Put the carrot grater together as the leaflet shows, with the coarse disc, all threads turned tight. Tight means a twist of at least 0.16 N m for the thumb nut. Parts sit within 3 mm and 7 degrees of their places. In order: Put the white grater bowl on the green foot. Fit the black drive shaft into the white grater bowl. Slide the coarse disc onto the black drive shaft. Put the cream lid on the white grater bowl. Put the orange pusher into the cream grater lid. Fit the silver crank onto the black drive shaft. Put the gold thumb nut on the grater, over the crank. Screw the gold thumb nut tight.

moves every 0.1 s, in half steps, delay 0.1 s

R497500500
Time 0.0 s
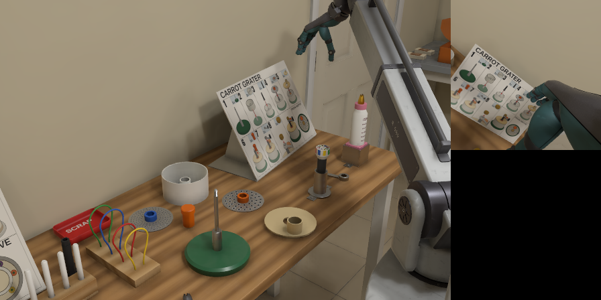C526 R568605625500600500422500563093t515490622i521603619m504605623r487605619l472601598e594565588

hold
R497502500e498500499
Re500498497
Re498498499
Re501496498
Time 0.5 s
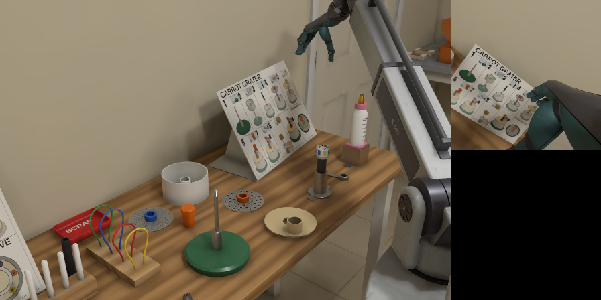C526 R568605625500600500422500563093t515490622i521603619m504605623r487605619l472601598e594565588

Re501496498
R499502502e500498500
Re501496498
Re501496498
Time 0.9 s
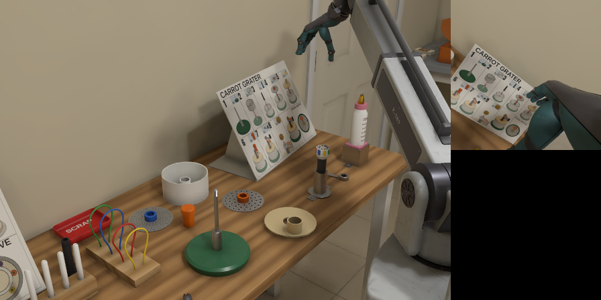C526 R568605625500600500422500563093t515490622i521603619m504605623r487605619l472601598e594564587

Re500494497
Re500494497
R497500500
R497498500e498496499
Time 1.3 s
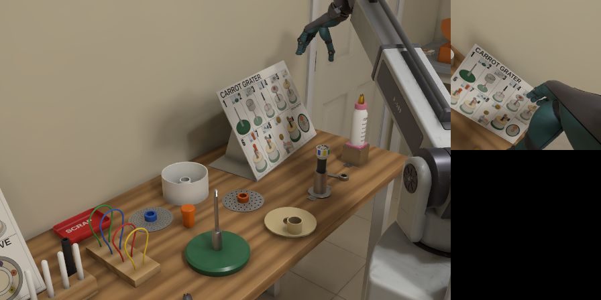C526 R568605625500600500422500563093t515490622i521603619m504605623r487605619l472601598e594563587

hold
hold
hold
hold
R484508488500502500500t500501500i500499500m500499500r500499500l500499500
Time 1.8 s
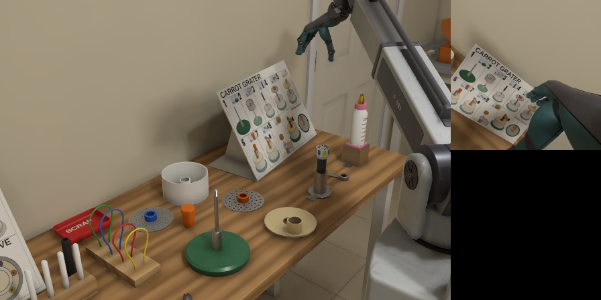C526 R568605625500600500422500563093t515490622i521603619m504605623r487605619l472601598e594563587

R465520473502506501500t500504500i500496501m500496500r500496500l500497502
R442532455502508501500t500508500i500493502m500492500r500492500l500495503
R425544440502510501500t500510500i500491503m500490500r500490500l500493504
R416548432503512502500t500511500m500489500r500490500l500493503
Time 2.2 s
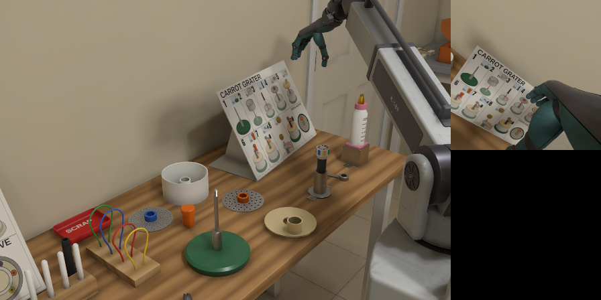C526 R561609619499600501425499566091t515495622i521599620m504601623r488601620l472599600e588567580

R413548433502514504500t500511500i500494501m500489500r500490500l501493503
R415550434502514504500t500511500i500493501m500489500r500489500l501492503
R415550434503512502500t500509500i500492501m500489500r500489500l500493502
R415548434503512502500t500507500i500490501m500489500r500489500l500492502
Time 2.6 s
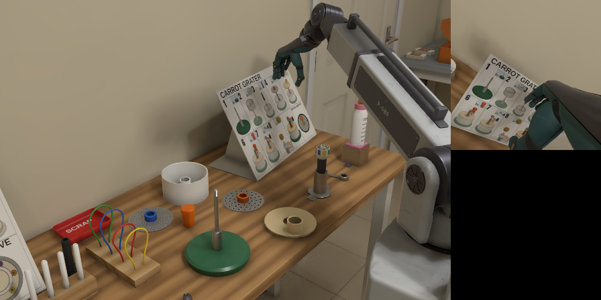C526 R543620604497600503432496573065t515508622i521590622m504587623r488587620l472589604e573578562

R413550433503512502500t500505500i500489500m500490500r500490500l500492502
R415550434503512502500t500505500i500489500m500495500r500495500
R415550434502512504500t500506500m500497500r500497500l500494501
R415550434502512504500t500506500i500497500l500498500
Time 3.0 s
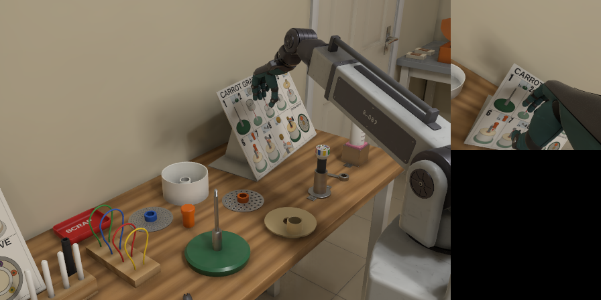C526 R522632588496600506440493580043t515517622i521575623m504575623r488575620l472579607e553590542

R415550434503512502500t500499500i500497500m500498500l500497500
R413550435503512502500t501511497i500491499m500495499
R413550435503512502500t500502500i500499500m500499500
R415550437503512502500i500502500m500501500
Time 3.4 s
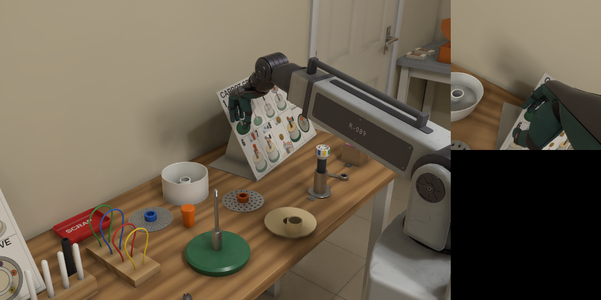C526 R506642575495600508447490584035t515521622i521571623m504572623r488574620l472576607e541598530

R415550437502512504500
R414550438502512504500i500502500
R414550438503512502500
R414550438503512502500
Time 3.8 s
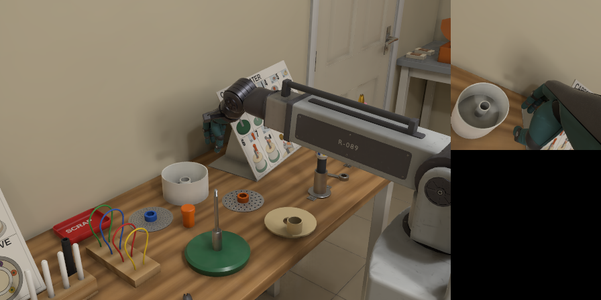C526 R487653561495599512456487589035t515522622i521573623m504573623r488574620l472575607e525608516

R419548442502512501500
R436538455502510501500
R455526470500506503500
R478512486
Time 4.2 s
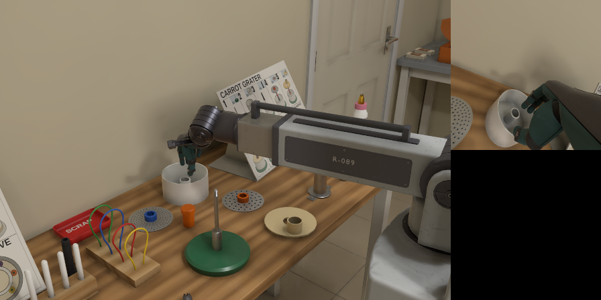C526 R470663548495599515464484592035t515522622i521573623m504573623r488574620l472575607e508617505

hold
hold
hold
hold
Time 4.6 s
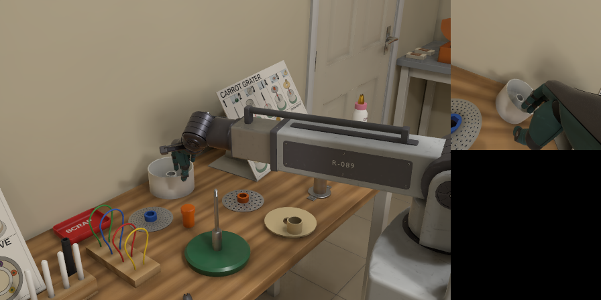C526 R467664546494599515465484592035t515522622i521573623m504573623r488574620l472575607e505618503

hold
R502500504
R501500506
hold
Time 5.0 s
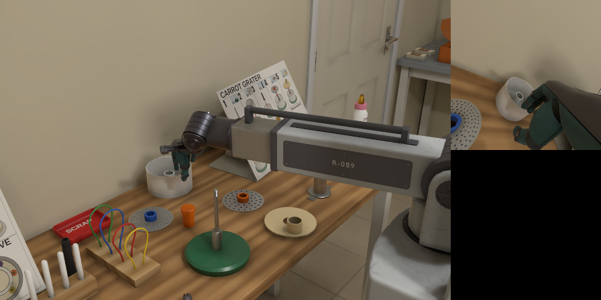C526 R467664546494599515465484592035t515522622i521573623m504573623r488574620l472575607e505618503

hold
hold
R478502518
R456506537
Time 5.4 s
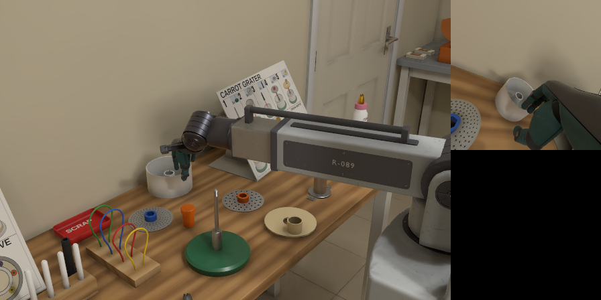C526 R467664547494599515465484592035t515522622i521573623m504573623r488574620l472575607e505618503

R447508545
R453506542
R470502525
R490500510
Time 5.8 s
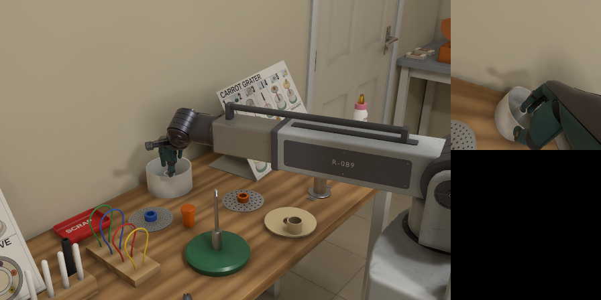C526 R456666555495599514465485592035t515522622i521573623m504573623r488574620l472575607e495619511

hold
hold
R502518501t500503500i500499500m500498500r500497500l500493501
R500536503t500506500i500495500m500495500r500494500l500489501
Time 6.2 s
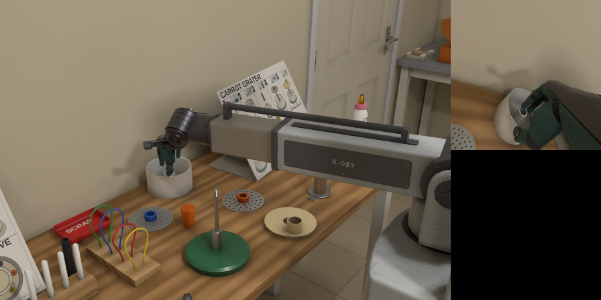C526 R456667556494599514465484592035t515523622i521573623m504573623r488573620l472574607e494620512

R500544503i500492500m500492500r500494500l500492500
R500546503t500505500m500495500r500494500l500498500
R500538503t500505500i500495500m500495500r500494500l500499500
R502528501t500505500i500496500m500496500
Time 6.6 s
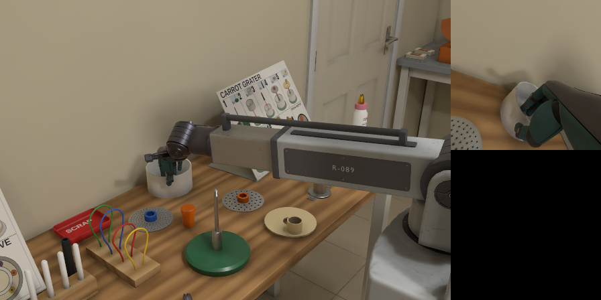C526 R456676556494599515465484592020t515530622i521565623m504565623r488565620l472566608e494628512

Rt500505498m500498499
R499504502t500501500m500499500
hold
Rt500499501
Rt500501500i500498500m500499500r500497500l500496500
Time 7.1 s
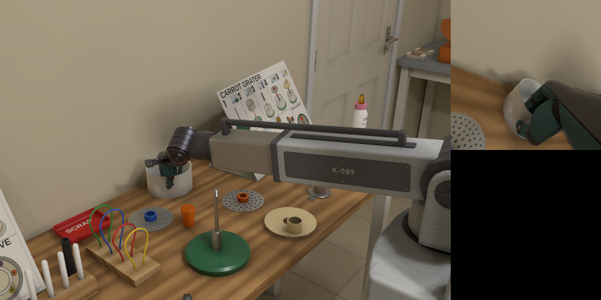C526 R455678556494599515465484592015t515533622i521562623m504563623r488563620l472565608e493630512

Rt500505500i500495499m500496500r500494500l500492500
Rt500505500i500495499m500495500r500494500l500492499
Rt500505500i500495499m500495500r500494500l501493499
Rt500505500i500495499m500495500r500494500
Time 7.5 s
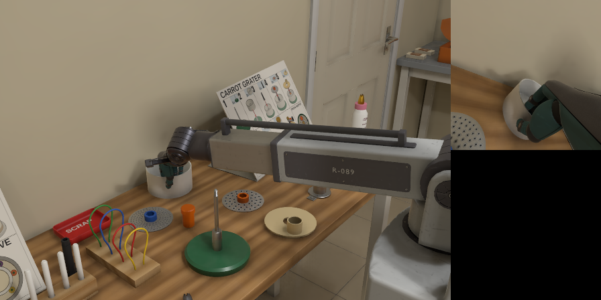C526 R456678556494599515465484592007t515537622i521558622m504558623r488557620l472557607e493630512

Rt500500499i499500500m500495500l500498500
R502500501i500501500m500495500l500503500
Rt500507497i500497499m500500499r500498500l501500500
Rt501514496i500493498m500500499l500499500
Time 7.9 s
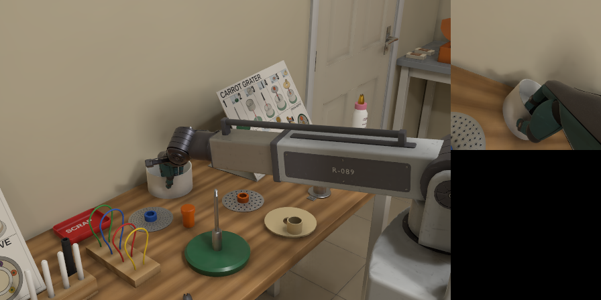C526 R456678556494599514465484592003t515536622i521557622m504553623r488552620l472556607e493630512

Rt502519493i499490497m500498498l500499500
R500496503t502518492i499489496l500499500
R500488503t501517493i499488496r500499499l500498500
R500476503r500497498
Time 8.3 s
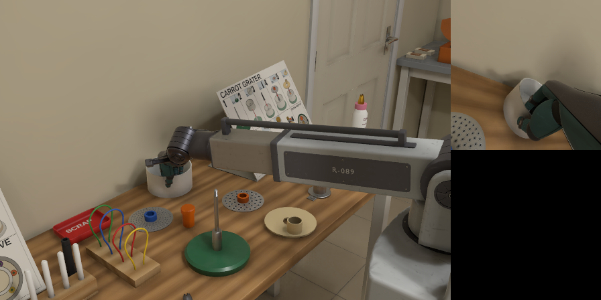C526 R456678556494599514465485592000t516540621i520556621m504552621r487551620l473556607e494629512

R502460501r501496498
R502454501r501497499
R502470501
R499488502
